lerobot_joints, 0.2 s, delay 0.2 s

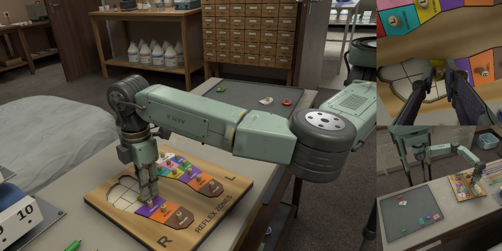R joints -80 92 83 84 89 97 111, 681 361 47, 0 0 -100, -91 42 0, 20. Torso joints 570. Base. Camera 313 778 503, 43 -77 -47, -89 -46 -7
{"j1.pos": -80.1, "j2.pos": 92.1, "j3.pos": 82.8, "j4.pos": 83.6, "j5.pos": 88.9, "j6.pos": 97.3, "j7.pos": 110.9, "grip.pos": 17, "t1.pos": 569.5, "forward.pos": 0.0, "left.pos": 0.0, "turn_left.pos": 0.0}

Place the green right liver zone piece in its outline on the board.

{"j1.pos": -79.9, "j2.pos": 93.0, "j3.pos": 82.2, "j4.pos": 83.6, "j5.pos": 88.1, "j6.pos": 98.0, "j7.pos": 110.6, "grip.pos": 17, "t1.pos": 569.6, "forward.pos": -0.1, "left.pos": -0.1, "turn_left.pos": 0.0}
